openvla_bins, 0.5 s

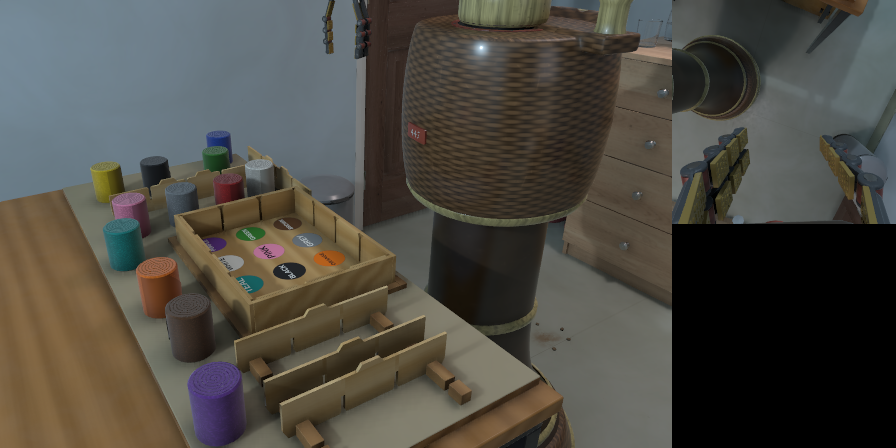R 23 -426 1387, 1 89 46, -81 -26 52, 81. Base. Camera 1257, 0 -89 -45

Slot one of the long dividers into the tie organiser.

88 184 75 127 63 95 32 128 128 128
